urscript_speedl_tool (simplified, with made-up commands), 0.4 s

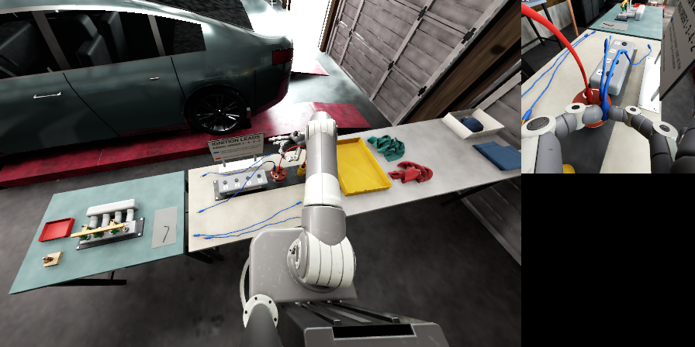R 129 806 630, -70 56 -45, -51 4 86, 5, tips 0 -20 157, 30 126 155, 0 8 160, -30 125 156. Base. Camera 1686, 0 84 54, 100 0 0

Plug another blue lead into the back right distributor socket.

speedl(in_tool([0.042, -0.046, 0.029, 0.02, 0.60, -0.08]), a=5)
rq_move(255)
set_thumb([0.000, 0.000, 0.000])
set_index([0.000, 0.000, 0.000])
set_middle([0.000, 0.000, 0.000])
set_ring([0.000, 0.000, 0.000])
set_base([0.000, 0.000, 0.000])
